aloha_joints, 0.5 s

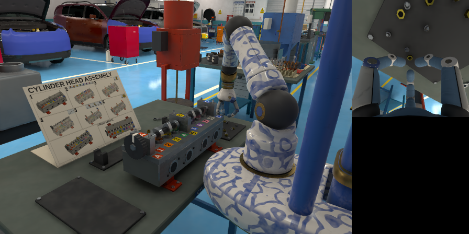R joints 39 49 -21 83 20 52 -78, 387 -432 39, 0 0 -100, 98 20 0, 23, tips 0 -20 132, 17 9 132, -17 10 132. Torso joints 511. Base. Camera -86 712 507, 52 -77 -37, -82 -57 2
[0.683, 0.860, -0.372, 1.450, 0.354, 0.901, -1.360, 0.16, 0.000, -0.020, 0.132, 0.017, 0.009, 0.132, -0.017, 0.010, 0.132, 0.511, 0.000, 0.000, 0.000]

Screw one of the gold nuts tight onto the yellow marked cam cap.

[0.687, 0.909, -0.369, 1.452, 0.383, 0.856, -1.306, 0.14, 0.000, -0.018, 0.131, 0.014, 0.008, 0.131, -0.016, 0.009, 0.131, 0.511, 0.000, 0.000, 0.000]
